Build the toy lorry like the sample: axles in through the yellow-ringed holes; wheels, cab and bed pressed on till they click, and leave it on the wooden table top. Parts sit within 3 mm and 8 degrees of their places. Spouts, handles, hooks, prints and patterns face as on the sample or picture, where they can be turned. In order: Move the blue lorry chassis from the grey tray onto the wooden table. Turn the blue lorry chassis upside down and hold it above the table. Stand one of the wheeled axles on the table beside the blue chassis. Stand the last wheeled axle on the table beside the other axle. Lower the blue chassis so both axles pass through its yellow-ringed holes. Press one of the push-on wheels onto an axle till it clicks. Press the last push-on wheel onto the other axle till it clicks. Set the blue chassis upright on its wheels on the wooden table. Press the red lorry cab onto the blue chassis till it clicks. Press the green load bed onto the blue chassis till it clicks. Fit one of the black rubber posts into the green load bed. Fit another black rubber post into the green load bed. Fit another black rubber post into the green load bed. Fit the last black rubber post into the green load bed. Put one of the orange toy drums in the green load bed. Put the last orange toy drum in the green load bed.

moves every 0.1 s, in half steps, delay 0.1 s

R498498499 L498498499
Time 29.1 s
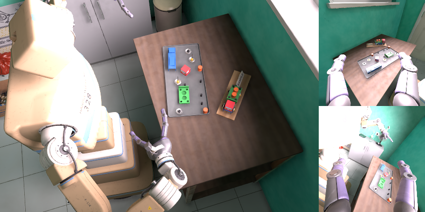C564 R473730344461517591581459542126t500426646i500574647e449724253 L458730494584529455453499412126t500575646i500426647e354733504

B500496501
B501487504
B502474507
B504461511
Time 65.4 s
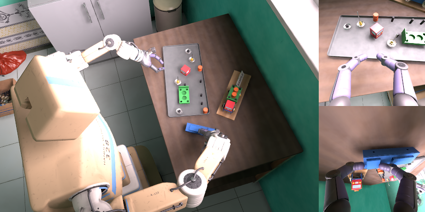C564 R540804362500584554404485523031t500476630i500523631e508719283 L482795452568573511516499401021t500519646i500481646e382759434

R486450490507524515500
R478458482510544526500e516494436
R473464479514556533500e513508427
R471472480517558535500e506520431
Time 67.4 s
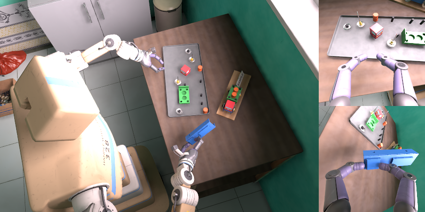C564 R516791346523552582574436520031t500476630i500523631e493745233 L482795452568573511516499401021t500519646i500481646e382758434

R471516482533538553500e453532477
R471520482535536552500e452530479
R473520481532534549500e453530483
R476518482529530546500e454528487
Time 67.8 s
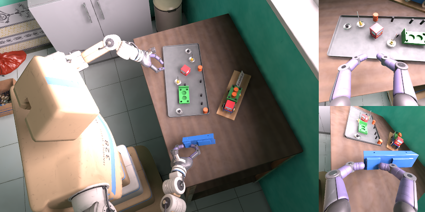C564 R511795343528543586594468485031t500476630i500523631e484751227 L482795452568573511516499401021t500519646i500481646e382759434

R479516487523522533500t500507498i500492498e464522492
R487510491515514521500t500497505i500505509
R493504496507508510500t500497505i500504510
Rt500499504i500503507
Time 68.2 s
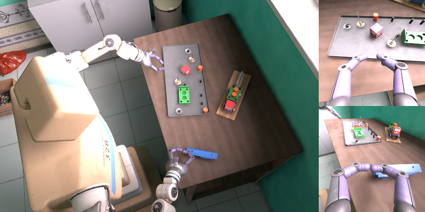C564 R507798340532537587594496467000t500488626i500505623e476756225 L482795452568573511516500401021t500519646i500481646e382759434

Rt500505501i500498502
Rt500506501i500496501
Rt500506500i500496500
Rt500501502i500499502
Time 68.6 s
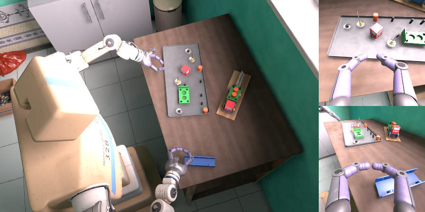C564 R507798340533537587594498465001t500489630i500507630e475756225 L482795452568573511516500401021t500519646i500481646e382759434

Rt500489510i500510509
Rt500465519i500539519
Rt500448516i500556516
Rt500449506i500556507
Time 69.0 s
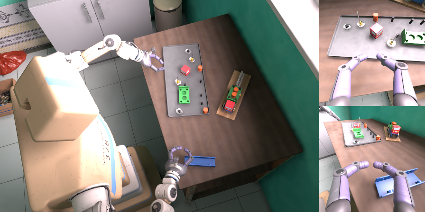C564 R507798340533537587594498465021t500479641i500516641e475756225 L482795452568573511516500401021t500519646i500481646e382759434

Rt500469498i500534498
Rt500485497i500519496
Rt500493498
Rt500497499
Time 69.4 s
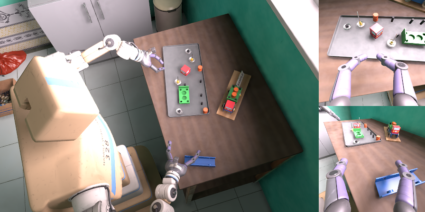C564 R507798340533537587594498465124t500429647i500570648e475756225 L482795452568573511516500401021t500519646i500481646e382759434

Rt500498499
R499488498 L502496493
R501468498500496500500 L509498483500502500500
R511456496494484495500t500510500i500489500 L522498468500504500500
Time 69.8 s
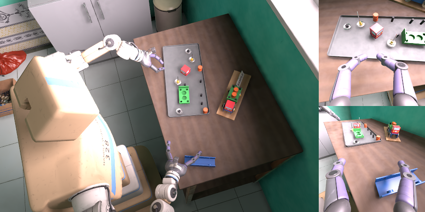C564 R507798340533537587594498465126t500426646i500574647e476756225 L482795452568573511516500401021t500519646i500481646e382759434

R530464495486466490500t500513500i500488500 L532498453500506500500
R544478493481450485500t500512500 L539500444502508499500
R551492491478440484500t500508500i500491499 L541500442502508499500
R551498489476438484500t500506500i500490500 L533498450500506500500
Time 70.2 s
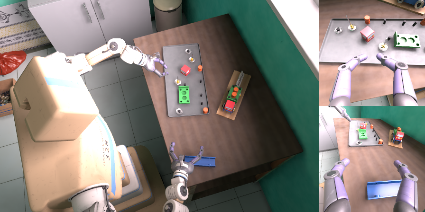C564 R512791340517542589598489486109t500438646i500563647e486747224 L488796443568573508512500401021t500519646i500481646e387761431

R549498489474438485500t500505500i500489500 L522498462499504498500
R545498490474440483500t500506500i500489500 L510498478
R541498490473440481500t500506500i500489500 L503498491
R538498488471440480500t500507500i500489500
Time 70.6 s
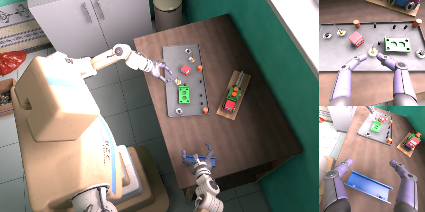C564 R521792337486556582593480530090t500445646i500551647e501735235 L493796435569572507509500400021t500519646i500481646e392763428

R531500486469444480500t500507500i500489500
R526500482468444478500t500508500i500488500
R519502480467444475500t500508500i500488500
R514502477465446473500t500508500i500488500e502428629
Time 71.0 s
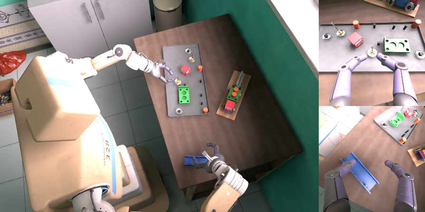C564 R527793334466573559570478568069t500453646i500538647e512721258 L494796435569572506509500400021t500519646i500481646e392763428

R509504474462448472500t500508500i500488500e488440617
R506506471463450469500t500511500i500487500e484456599
R499508471466452471500t500512500i500488500 L498496499
R498506471470458476500t500512500i500494500
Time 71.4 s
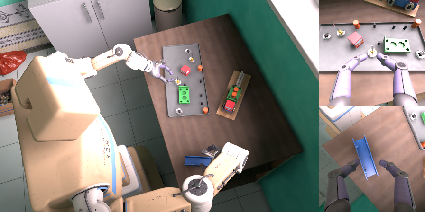C564 R530795328466590527538487592044t500464646i500524647e512709279 L494796435569572506509500400021t500519646i500481646e392763428

R497504478478470482500t500513500i500495500
R498502486486482488500t500507499i500498499
Rt500505498i500490497
R494500495498498499500t500504500i500499500
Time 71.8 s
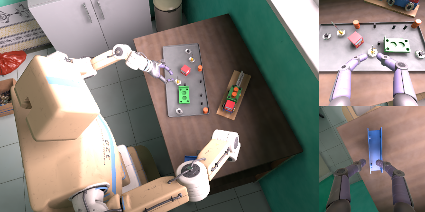C564 R531796324475597505515499599022t500479646i500517647e509705287 L493796435569572506509500400021t500519646i500481646e392763428

Rt500506499i500492498
Rt500512496i500485493
R497496497t500501501i500503501
hold
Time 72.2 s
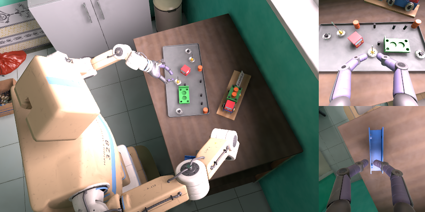C564 R531797324475597503514500599007t500485644i500508644e509705288 L494796435569572506509500400021t500519646i500481646e392763428

Rt500495503
hold
hold
Ri500501500
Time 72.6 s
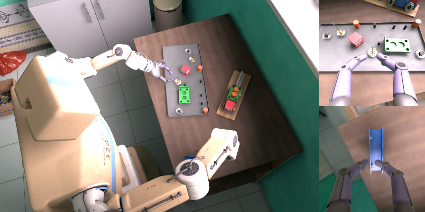C564 R531796324475597503514500599015t500484646i500515647e509705288 L494796435569572506509500400021t500519646i500481646e392763428

hold
R494498495
hold
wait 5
R492512494501494502500
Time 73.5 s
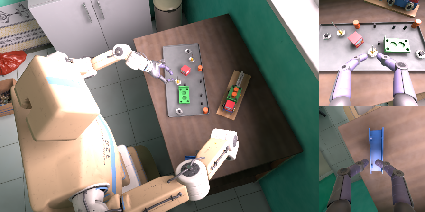C564 R530797323475597503514500599016t500483646i500516647e509705288 L494796435569572506509500400021t500519646i500481646e392763428

R489526493501490502500
R488534495499490502500
R486534496499492502500
R487528498
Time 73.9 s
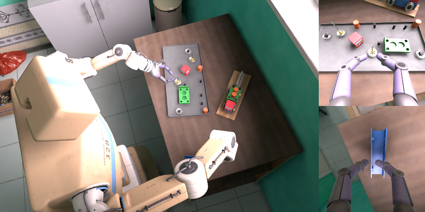C564 R529801323474596502509501600016t500483646i500516647e508709290 L494796435569572506509500400021t500519646i500481646e392763428

R490522495t500506500i500495500
R494512494
R494506495t500506500i500495500
Rt500506500i500494500
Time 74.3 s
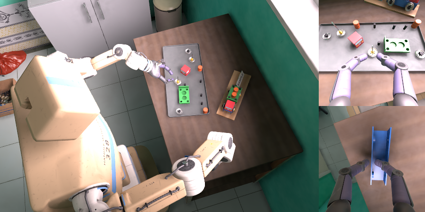C564 R528806323473596501507501600009t500488646i500513647e506712292 L494796435569572506509500400021t500519646i500481646e392763428

Rt500506500i500495500
Ri500494500
Rt500504498i500493497
Rt500512493i500480489
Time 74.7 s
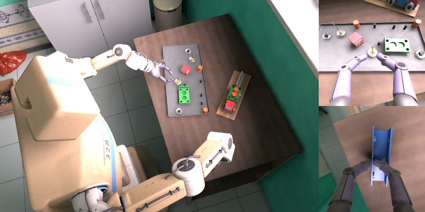C564 R528807323473596501507501600000t500493647i500509648e506713291 L494796435569572506509500400021t500519646i500481646e392763428

Rt500520487i500470480
Rt500523486i500468479
hold
hold
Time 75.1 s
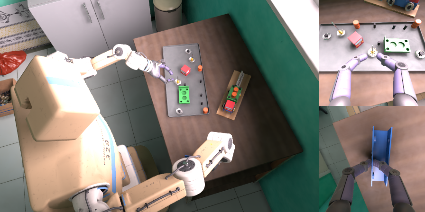C564 R528807323473596501507501600000t500494645i500507646e506713291 L494796435569572506509500400021t500519646i500481646e392763428

R497492497
R497486497
R497480497
R496476495
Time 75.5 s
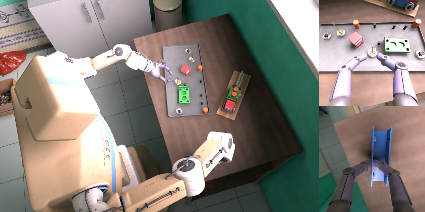C564 R528806323473596501507501600000t500494645i500507646e506712291 L494796435569572506509500400021t500519646i500481646e392763428

R496476495
R496478495
R495482497
hold
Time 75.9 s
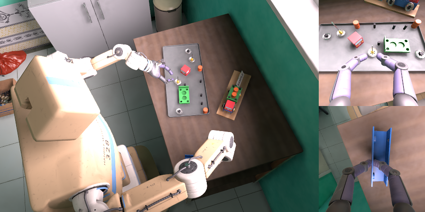C564 R528802323473596501507501600000t500494645i500507646e508708289 L494796435569572506509500400021t500519646i500481646e392763428

hold
hold
R497498497
hold
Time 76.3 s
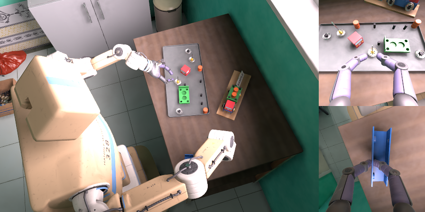C564 R528801323473596501507501600000t500494645i500507646e508708289 L494796435569572506509500400021t500519646i500481646e392763428

hold
hold
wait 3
L508510500
L518524499
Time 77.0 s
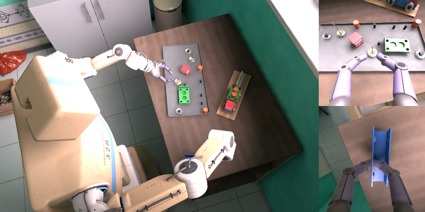C564 R528802323473596501507501600000t500494645i500507646e508708290 L494796436569572506509500400021t500519646i500481646e392763428

L527534498
L527536498t500495500i500505500
L525532499
L519526500t500495500
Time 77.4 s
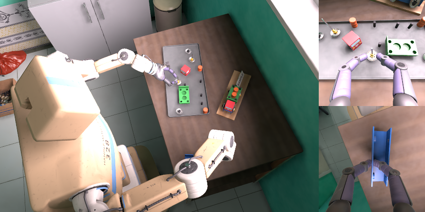C564 R528802323473596501507501600000t500494645i500507646e508708290 L499804436569572506509500400017t500517646i500483647e394764426

L510514499t500495500i500505500
Lt500495500i500505500
Lt500495500i500505500
Lt500495500i500505500
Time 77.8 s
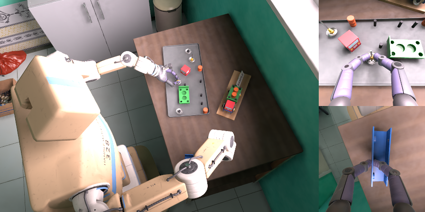C564 R528802323473596501507501600000t500494645i500507646e508708290 L501807436569572506509500400006t500511646i500488647e396765425

Lt500498499i500503499
Lt500495497i500508496
L499498498t500494497i500510495
Lt500492497i500511496
Li500510496
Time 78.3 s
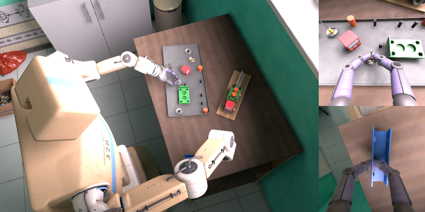C564 R528802323473596501507501600000t500494645i500507646e508708290 L501807436569572506509500400003t500510646i500490646e396765425

Lt500493497
hold
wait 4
R497474497502498499500 L499478496
R496454495501496498500 L499460490
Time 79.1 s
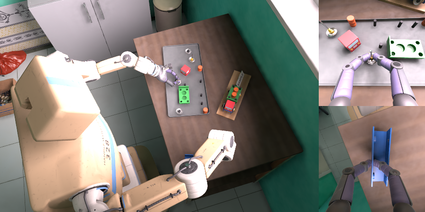C564 R528801323473596501507501600000t500494645i500507646e508707289 L501807436569572506509500400003t500509646i500490647e396765425

R493442496504488493500 L503442468501502502500
R489448497506478486500 L507442441
R489460499509472481500 L510454417499502504500e540504479
R490476501511468480500 L511474400499504504500
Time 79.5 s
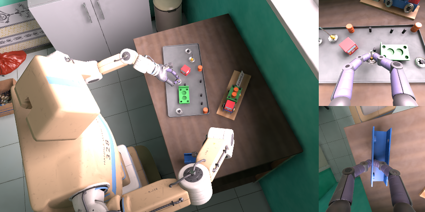C564 R527792323479598501499499600000t500494645i500507646e511700282 L502798430568573506508500400003t500509646i500490647e399765423

R488486502510466478500 L513482391499504504500
R488488502510466478500 L514484389499504504500
R488488502510468478500e502478479 L514486389499504504500
R488488502510468478500 L517490392499506502500
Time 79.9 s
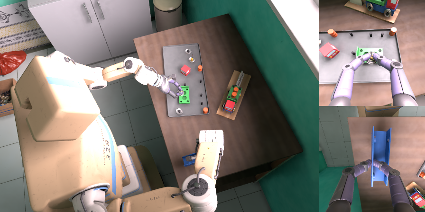C564 R525789324493600504475494597000t500494645i500507646e513695275 L505794409566575504506500400003t500509646i500490647e406767415

R488486502510468478500 L523494397499510502500
R490488501510468478500 L527498398498514501500e545488490
R490488501510466478500 L535504397499520498500
R488488502508466479500 L539512402499524496500
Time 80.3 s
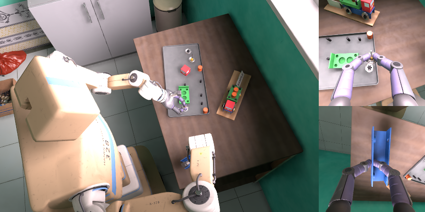C564 R524787324507599511453493588000t500494645i500507646e513691269 L510793387565576499500499400003t500509646i500490647e414767409

R488486502508466479500 L545516407498526494500
R489488504510468478500 L548518410498528492500e553476490
R488490502510468478500 L546520417500528492500e552474484
R490490501510468478500 L541522429500526494500e545478478
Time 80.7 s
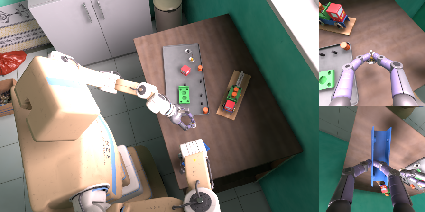C564 R522785325519596521433497574000t500494645i500507646e513690265 L519796368566574488483499401003t500509646i500490647e424762408

R490488501510466478500t500521488i500468479 L526524454499516496500e528486481
R490488501510466478500 L512526478498508499500
R489488504510468478500 L502516493
R489490504508468479500 L498506501499502498500
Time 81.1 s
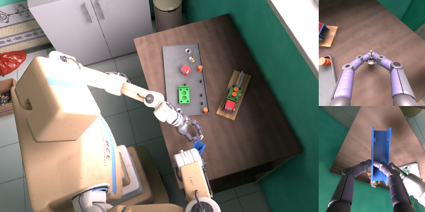C564 R521783326527590533417505556000t500494645i500507646e514690259 L525802357566573480471500404003t500509646i500490647e430759405

R490490503510468478500 L496500501
R490490503510468478500
R492492500511468476500
R492492500509468476500e492526448
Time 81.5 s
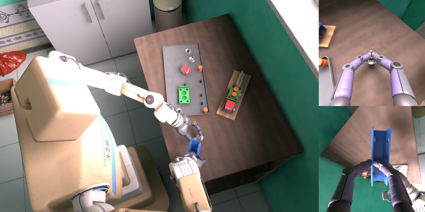C564 R520782327532583545408515537000t500494645i500507646e514693251 L525803357566572479470500405003t500509646i500490647e430760405

R492494502511468476500e492530446
R491494505511468476500e484546440
R492494502511470474500e481560431
R496492501511470474500
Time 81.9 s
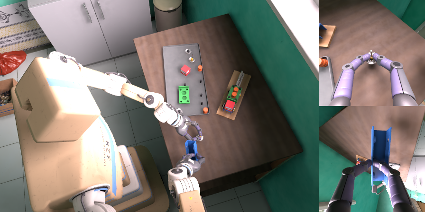C564 R519781328534572560406531516000t500494645i500507646e511703236 L525803357566572479470500405003t500509646i500490647e430759405

R496498501510470472500
R497496503512470471500
R496498501512470471500
R498496501512472471500
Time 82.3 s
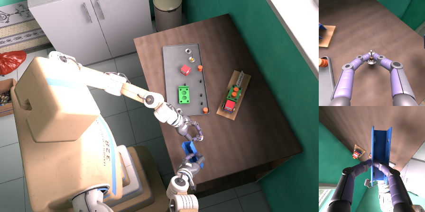C564 R518780328533563570411546501000t500494645i500507646e507710229 L525803357566572479470500405003t500509646i500490647e430760405

R500498500512472471500
R499498502512472471500
R499500502514474471500
R501500502513474469500e484532488
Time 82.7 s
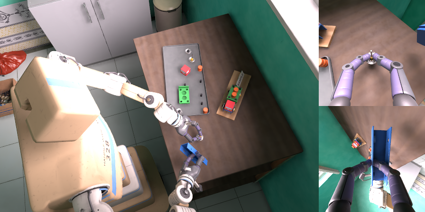C564 R519780328530550581423563489000t500494645i500507646e503715223 L525803357566572479470500405003t500509646i500490647e430760405

R502502501513474469500
R502502501512474469500
R501502502514476471500
R501504502514476471500
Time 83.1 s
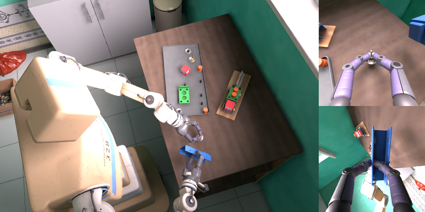C564 R519781329523537590441579483000t500494645i500507646e501720221 L525803357566572479470500405003t500509646i500490647e430760405

R502504501514476471500
R505502503514476471500
R505502503513476469500
R505502503513476469500
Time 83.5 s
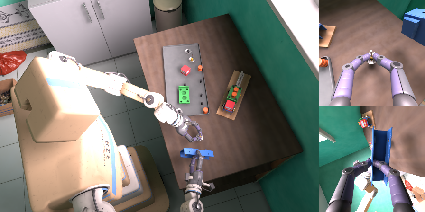C564 R520782329513524596461591483000t500494645i500507646e501724224 L525803357566572479470500405003t500509646i500490647e430760405

R502504501514476471500
R502504501514476471500
R503502503513478473500
R503500503511478474500
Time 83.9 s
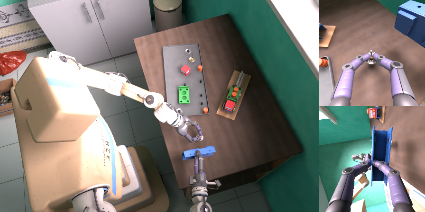C564 R521783329500513599485598487000t500494645i500507646e501729228 L525803357566572479470500405003t500509646i500490647e430760405

R501500504508484479500
R501500502506490486500
hold
hold
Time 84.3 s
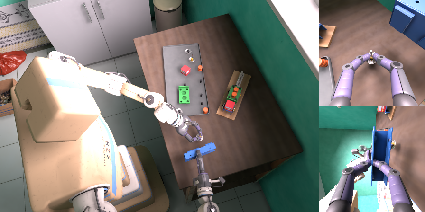C564 R522784330490508599501600492000t500494645i500507646e502733233 L525803357566572479470500405003t500509646i500490647e430760405

R496494501500500500500
hold
hold
hold
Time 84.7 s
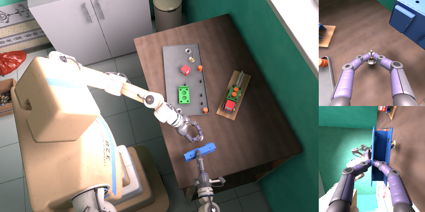C564 R522784329489507599501600493000t500494645i500507646e502733233 L525803357566572479470500405003t500509646i500490647e430760405

hold
R499496502
R499496504 L497496503
R500496506
hold
L496498501
